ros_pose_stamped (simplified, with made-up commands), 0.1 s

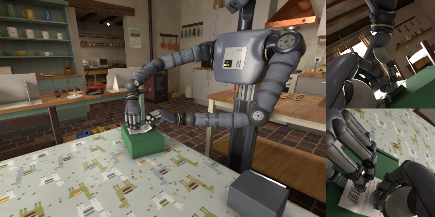R 620 -184 92, 1 0 -100, 46 89 1, 0, tips 15 41 123, 21 53 124, 4 55 124, -12 58 122, -27 60 109. L 565 -164 104, 79 -35 -50, -46 21 -87, 19, tips 15 -28 124, 21 -62 126, 4 -62 125, -12 -63 121, -28 -65 109. Base. Camera 974 506 433, -57 -76 -30, -80 60 -1
right_pose: {position: {x: 0.6200, y: -0.1844, z: 0.0919}, orientation: {x: 0.238, y: 0.971, z: 0.003, w: 0.005}}
right_gripper: {position: 0.0000}
right_thumb: {thumb_x: 0.0151, thumb_y: 0.0410, thumb_z: 0.1229}
right_index: {index_x: 0.0207, index_y: 0.0533, index_z: 0.1243}
right_middle: {middle_x: 0.0042, middle_y: 0.0549, middle_z: 0.1242}
right_ring: {ring_x: -0.0124, ring_y: 0.0576, ring_z: 0.1216}
right_little: {little_x: -0.0274, little_y: 0.0595, little_z: 0.1093}
left_pose: {position: {x: 0.5650, y: -0.1638, z: 0.1036}, orientation: {x: -0.470, y: 0.728, z: -0.419, w: 0.272}}
left_gripper: {position: 0.0194}
left_thumb: {thumb_x: 0.0153, thumb_y: -0.0280, thumb_z: 0.1239}
left_index: {index_x: 0.0213, index_y: -0.0623, index_z: 0.1255}
left_middle: {middle_x: 0.0039, middle_y: -0.0625, middle_z: 0.1252}
left_ring: {ring_x: -0.0123, ring_y: -0.0632, ring_z: 0.1215}
left_little: {little_x: -0.0278, little_y: -0.0650, little_z: 0.1093}
base: {forward: 0.0000, left: 0.0000, turn_left: 0.000}

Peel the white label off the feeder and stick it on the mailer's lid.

right_pose: {position: {x: 0.6189, y: -0.1854, z: 0.0790}, orientation: {x: 0.236, y: 0.972, z: 0.000, w: 0.002}}
right_gripper: {position: 0.0034}
right_thumb: {thumb_x: 0.0152, thumb_y: 0.0386, thumb_z: 0.1239}
right_index: {index_x: 0.0208, index_y: 0.0563, index_z: 0.1253}
right_middle: {middle_x: 0.0041, middle_y: 0.0560, middle_z: 0.1248}
left_pose: {position: {x: 0.5659, y: -0.1637, z: 0.1019}, orientation: {x: -0.470, y: 0.728, z: -0.418, w: 0.271}}
left_gripper: {position: 0.0219}
left_thumb: {thumb_x: 0.0144, thumb_y: -0.0259, thumb_z: 0.1247}
left_index: {index_x: 0.0212, index_y: -0.0624, index_z: 0.1255}
left_middle: {middle_x: 0.0040, middle_y: -0.0627, middle_z: 0.1251}
left_ring: {ring_x: -0.0122, ring_y: -0.0626, ring_z: 0.1218}
left_little: {little_x: -0.0278, little_y: -0.0653, little_z: 0.1093}
base: {forward: 0.0000, left: 0.0000, turn_left: -0.001}
